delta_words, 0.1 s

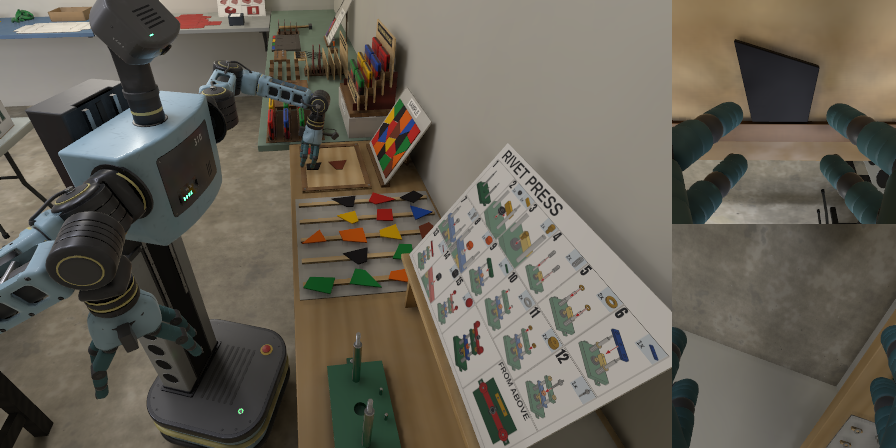R -281 518 319, -1 100 0, 86 1 50, 112, tips 19 -66 131, 19 66 131, -19 66 131, -19 -66 131. L -107 710 1245, -24 97 -2, 10 0 -100, 49, tips 18 33 131, 19 -32 131, -19 -32 131, -19 32 131. Base. Camera 747, 0 63 78, 100 0 0

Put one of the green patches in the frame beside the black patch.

R right 0r500500500 L right 3 up 13 near 49 cw 1 open 6t500503500i500496500m500497500r500504500 B500500500
